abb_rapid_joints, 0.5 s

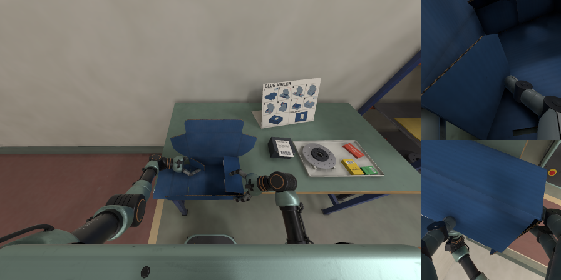R joints -18 4 122 39 -87 166, 367 -115 891, 24 58 -78, -89 -20 -41, 96, tips 0 -55 146, 12 61 146, -12 55 147. L joints 24 5 39 81 -82 -51, 512 66 824, 8 -96 -28, -91 4 -41, 38, tips 0 26 144, 12 -31 147, -12 -26 147. Torso joints 789. Base. Head 0 52. Camera 123 0 1545, 62 0 -78, 0 -100 0
T_ROB_R: MoveAbsJ [-17.8,4.1,122.1,38.7,-86.7,166.3], vmax, fine, tool0;
T_ROB_R: g_MoveTo 96.4;
T_ROB_R: Set_thumb [0.0,-55.4,145.7];
T_ROB_R: Set_index [11.5,61.3,146.0];
T_ROB_R: Set_middle [-11.5,54.9,146.8];
T_ROB_L: MoveAbsJ [24.0,5.1,38.7,80.8,-82.2,-51.0], vmax, fine, tool0;
T_ROB_L: g_MoveTo 37.7;
T_ROB_L: Set_thumb [0.0,26.2,143.7];
T_ROB_L: Set_index [11.5,-30.8,147.1];
T_ROB_L: Set_middle [-11.5,-26.4,146.7];
Set_torso [789.2];
Set_base [0.0,0.0,0.0];
Set_head [0.0,51.5];

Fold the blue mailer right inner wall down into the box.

T_ROB_R: MoveAbsJ [-14.8,3.0,119.7,37.9,-91.1,165.4], vmax, fine, tool0;
T_ROB_R: g_MoveTo 91.0;
T_ROB_R: Set_thumb [0.0,-54.0,145.3];
T_ROB_R: Set_index [11.5,55.7,147.5];
T_ROB_R: Set_middle [-11.5,54.1,147.5];
T_ROB_L: MoveAbsJ [24.1,5.0,37.0,80.4,-81.0,-53.7], vmax, fine, tool0;
T_ROB_L: g_MoveTo 43.6;
T_ROB_L: Set_thumb [0.0,35.3,145.8];
T_ROB_L: Set_index [11.5,-24.3,146.8];
T_ROB_L: Set_middle [-11.5,-26.6,146.7];
Set_torso [788.1];
Set_base [0.1,0.0,0.0];
Set_head [-0.1,51.5];
